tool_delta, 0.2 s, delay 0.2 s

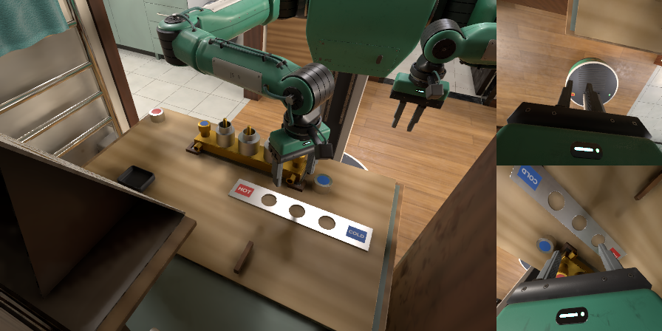R 105 461 447, 1 100 1, -90 2 -44, 75. L 400 442 609, 0 100 0, -90 0 43, 26. Camera 560, 1 70 72, 100 -1 0

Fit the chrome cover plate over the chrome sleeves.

R538506552499500434500 L500500500
